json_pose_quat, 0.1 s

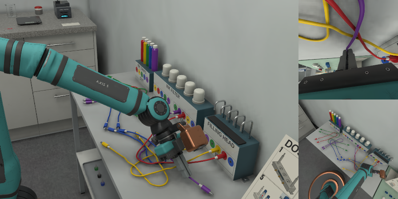R 615 -207 37, 32 -57 -76, 87 49 0, 3. Camera 240 -906 710, 29 84 -46, 95 -32 2
{"arm": {"position": [0.615, -0.207, 0.037], "rotation": [0.300, 0.473, 0.809, -0.177], "gripper": 0.003}}

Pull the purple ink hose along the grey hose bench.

{"arm": {"gripper": 0.028}}
